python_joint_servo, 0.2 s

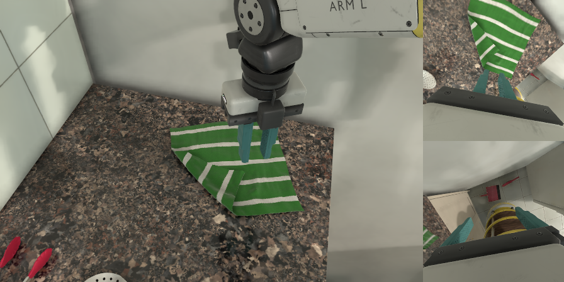R joints -33 20 0 94 -8 71 35, 508 70 1123, 0 0 -100, 0 -100 0, 110. L joints 22 12 -35 101 2 62 -21, 358 545 1061, -1 -1 -100, 58 -82 0, 26. Camera -31 473 1537, 61 24 -76, 37 -93 1
right.servo_j([-0.568, 0.343, -0.008, 1.644, -0.141, 1.242, 0.613])
right.gripper.move(0.110)
left.servo_j([0.379, 0.210, -0.612, 1.766, 0.035, 1.077, -0.372])
left.gripper.move(0.026)

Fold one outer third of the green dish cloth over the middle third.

right.servo_j([-0.568, 0.344, -0.008, 1.643, -0.141, 1.243, 0.613])
left.servo_j([0.419, 0.317, -0.623, 1.723, 0.119, 1.024, -0.288])
